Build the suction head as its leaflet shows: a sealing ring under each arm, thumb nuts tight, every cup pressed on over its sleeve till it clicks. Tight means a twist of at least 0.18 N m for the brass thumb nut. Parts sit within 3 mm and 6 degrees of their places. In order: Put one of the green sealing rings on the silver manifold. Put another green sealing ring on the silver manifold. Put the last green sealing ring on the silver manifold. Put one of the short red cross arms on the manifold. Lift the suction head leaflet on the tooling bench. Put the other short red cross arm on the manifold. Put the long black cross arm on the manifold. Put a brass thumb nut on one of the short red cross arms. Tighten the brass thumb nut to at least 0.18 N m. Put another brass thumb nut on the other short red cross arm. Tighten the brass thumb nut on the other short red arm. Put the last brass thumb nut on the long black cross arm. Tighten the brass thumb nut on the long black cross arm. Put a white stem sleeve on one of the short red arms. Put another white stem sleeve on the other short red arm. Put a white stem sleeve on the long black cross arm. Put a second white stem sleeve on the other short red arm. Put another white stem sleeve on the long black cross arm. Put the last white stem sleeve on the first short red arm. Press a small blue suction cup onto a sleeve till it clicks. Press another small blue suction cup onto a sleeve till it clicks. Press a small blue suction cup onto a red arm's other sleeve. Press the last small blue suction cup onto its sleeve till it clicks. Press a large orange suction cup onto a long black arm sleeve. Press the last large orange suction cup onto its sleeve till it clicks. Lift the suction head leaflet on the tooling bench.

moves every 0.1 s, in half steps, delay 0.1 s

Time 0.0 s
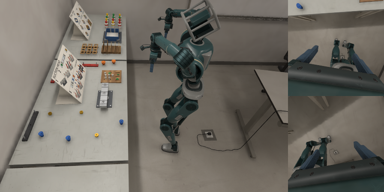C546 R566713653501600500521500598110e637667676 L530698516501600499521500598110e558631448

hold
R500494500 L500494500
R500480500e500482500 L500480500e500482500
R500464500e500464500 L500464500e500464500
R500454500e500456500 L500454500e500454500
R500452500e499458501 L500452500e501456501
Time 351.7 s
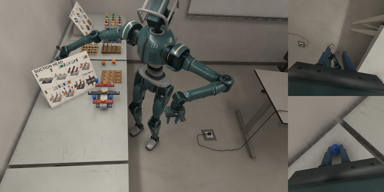C546 R321776613448582525543500590023e416696604 L559734425499600500400499492041e629672454

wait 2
R500490500500500500490
R504478501
R521466507
R544460513
R569462519
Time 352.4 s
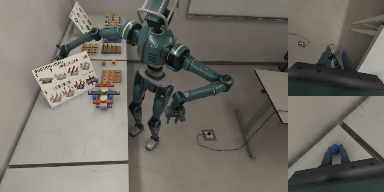C546 R323772613448582525543500590023e417692611 L559734425499600500400499492041e629672454

R592472521
R609478524
R620482527
R627482526501500499500
R630484523e556436554
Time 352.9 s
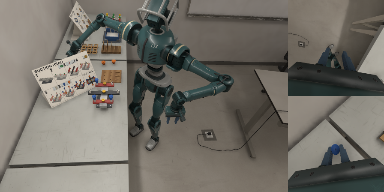C546 R347765619448582524543501590023e428672634 L559734425499600500400499492041e629672454

R630484517
R631484510
R633482503
R632482493
R629482482500510500500
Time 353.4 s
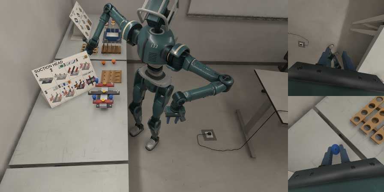C546 R382759622448582524543500590023e442656645 L559734425499600500400499492041e629672454

R626480471500528500500e520494511
R615480462501546499500e494518503
R598482459501564499500e466544489
R584486456500574497500e449558477
R575486451500576497500e441566466
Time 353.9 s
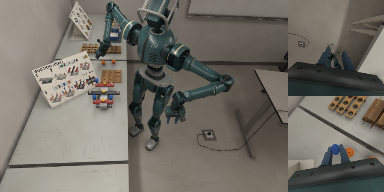C546 R414754614458582539569501572023e445657647 L559734425499600500400499492041e629672454

R571486441501576499500
R567484434501576499500
R561484425501576499500
R558486417499578499500
R555486411499576499500
